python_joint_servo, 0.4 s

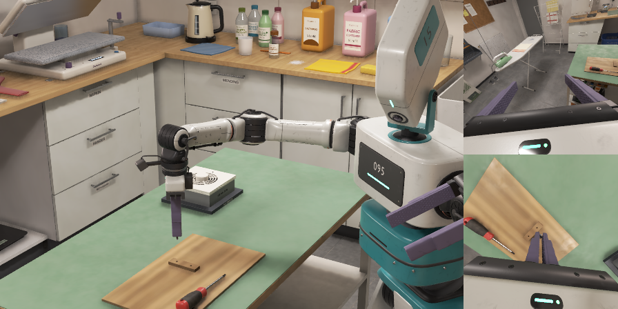R joints 91 36 -80 67 -94 100 46, 578 -272 101, 0 0 -100, -27 -96 0, 8. L joints 0 82 65 100 -78 94 -11, 402 492 426, 85 -26 -46, -34 -94 -9, 128. Torso joints 335. Base. Camera 1040 1417 993, -32 -88 -36, -94 35 -1
right.servo_j([1.586, 0.624, -1.389, 1.168, -1.639, 1.748, 0.811])
right.gripper.move(0.008)
left.servo_j([0.005, 1.425, 1.133, 1.739, -1.364, 1.634, -0.188])
left.gripper.move(0.128)
torso.move(0.335)
base.move(0.000, 0.000, 0.000)

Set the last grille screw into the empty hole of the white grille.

right.servo_j([1.640, 0.838, -1.358, 1.316, -1.594, 1.843, 0.238])
right.gripper.move(0.000)
